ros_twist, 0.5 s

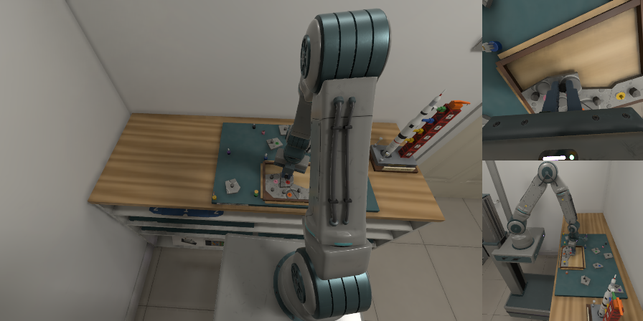R 436 26 54, 0 0 -100, -25 -97 0, 11. Base. Camera -5 157 756, 57 6 -82, 10 -99 0

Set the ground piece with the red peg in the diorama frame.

twist: {linear: {x: -0.004, y: 0.002, z: -0.012}, angular: {x: 0.00, y: 0.00, z: 0.00}}
gripper: {position: 0.000}
cmd_vel: {linear: {x: 0.000, y: 0.000}, angular: {z: 0.000}}
